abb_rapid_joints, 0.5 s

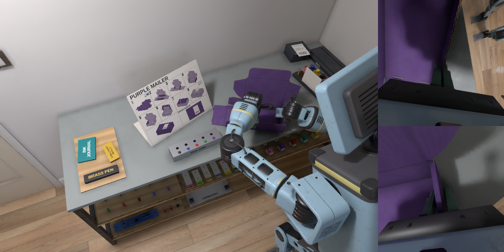R joints 75 5 -51 90 5 -108 74, 591 -82 25, 46 -28 -84, -50 -87 2, 22. L joints 110 24 -86 76 89 -82 -70, 584 103 42, -6 -16 -98, -86 51 -3, 2. Torso joints 355. Base. Camera -79 693 1184, 56 -19 -81, -37 -93 -4
T_ROB_R: MoveAbsJ [75.2,4.9,-50.8,89.5,4.5,-108.2,73.9], vmax, fine, tool0;
T_ROB_R: g_MoveTo 22.4;
T_ROB_L: MoveAbsJ [109.9,23.8,-86.4,75.6,89.5,-81.8,-70.1], vmax, fine, tool0;
T_ROB_L: g_MoveTo 2.5;
Set_torso [355.1];
Set_base [0.0,0.0,0.0];

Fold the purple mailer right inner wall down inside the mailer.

T_ROB_R: MoveAbsJ [79.2,6.0,-54.9,95.9,9.3,-114.6,77.9], vmax, fine, tool0;
T_ROB_R: g_MoveTo 26.4;
T_ROB_L: MoveAbsJ [109.6,23.7,-86.6,75.0,89.3,-81.6,-70.4], vmax, fine, tool0;
T_ROB_L: g_MoveTo 0.0;
Set_base [0.0,0.1,0.0];
